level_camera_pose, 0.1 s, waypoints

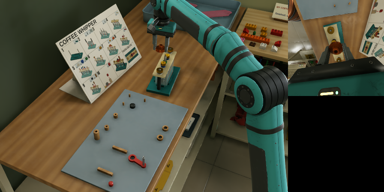R 76 770 1174, 0 100 -1, -95 0 32, 39. Camera 980, 0 67 75, 100 -1 0
R519692544500600499405500532039

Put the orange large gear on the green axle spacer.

R524695551500600500405500532029
